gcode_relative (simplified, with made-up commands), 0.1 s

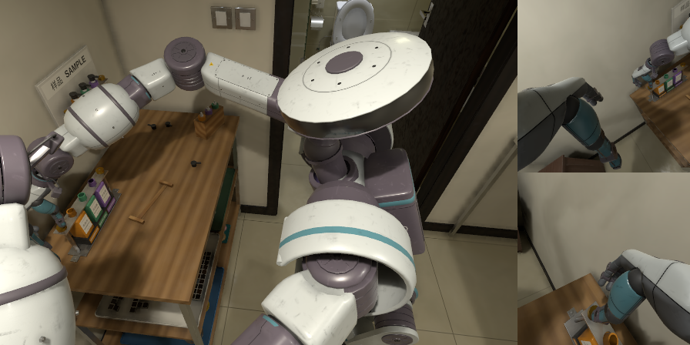R 885 86 983, -1 -2 -100, 82 58 -2, 52, tips 21 13 154, 34 85 155, 9 85 154. L 606 307 1307, 0 0 -100, -100 0 0, 119, tips 21 14 152, 30 -130 154, 6 -130 154. Base. Camera 157 497 1761, 14 -70 -70, -98 -20 1

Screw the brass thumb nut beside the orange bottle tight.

T1 G91 G1 X-15.0 Y-10.6 Z0.9 A0.0 B0.0 C0.0 S33.7
T1 M100 (thumb) 0.1 3.2 -0.6
M100 (base) 0.7 0.3 0.0
